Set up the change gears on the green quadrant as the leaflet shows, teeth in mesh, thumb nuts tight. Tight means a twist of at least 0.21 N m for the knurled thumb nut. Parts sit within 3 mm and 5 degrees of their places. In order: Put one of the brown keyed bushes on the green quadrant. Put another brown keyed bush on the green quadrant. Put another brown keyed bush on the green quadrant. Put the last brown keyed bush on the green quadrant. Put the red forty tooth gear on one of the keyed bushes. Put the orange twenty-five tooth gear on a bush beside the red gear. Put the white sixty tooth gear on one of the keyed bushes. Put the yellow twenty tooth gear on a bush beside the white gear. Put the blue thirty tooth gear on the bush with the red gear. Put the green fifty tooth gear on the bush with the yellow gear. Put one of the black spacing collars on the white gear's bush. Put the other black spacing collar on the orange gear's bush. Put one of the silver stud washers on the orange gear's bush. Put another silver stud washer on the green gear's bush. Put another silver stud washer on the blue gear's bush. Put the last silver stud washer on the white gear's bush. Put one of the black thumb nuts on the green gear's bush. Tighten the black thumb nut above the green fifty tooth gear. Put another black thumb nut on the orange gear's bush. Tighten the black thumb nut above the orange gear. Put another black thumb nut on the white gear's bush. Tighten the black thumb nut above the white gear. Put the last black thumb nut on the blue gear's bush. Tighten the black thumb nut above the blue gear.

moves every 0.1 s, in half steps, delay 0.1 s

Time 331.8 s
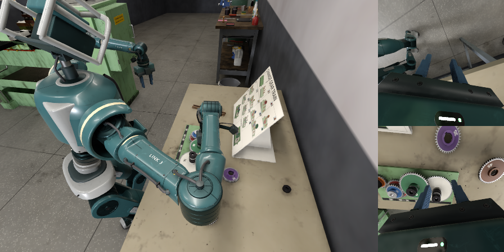C542 R520643367500600501523501403050e502589294 L432640505501600499577500564046e358573509

R606502443499426498500
R606502445499424498500
R607500446499424498500
R607500451499424498500
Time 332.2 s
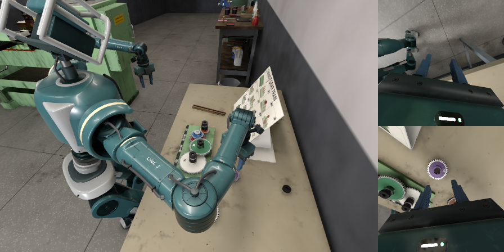C542 R543643355500600501572501430050e501589293 L432640505501600499577500564046e358573509

R609502454499424498500e523484526 Le502500499
R614502463499426498500
R618498470498428496500
R613502479498428496500
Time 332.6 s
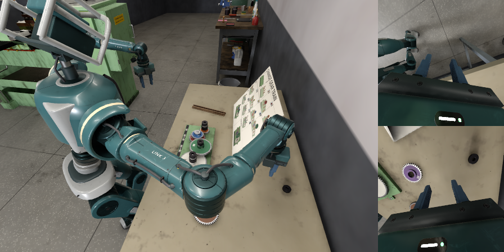C542 R568643346499600501598501479050e508586301 L432640505501600499577500564046e358573508

R611506487499430498500
R592530495499446498500
R567558499498466496500
R542558498498484496500
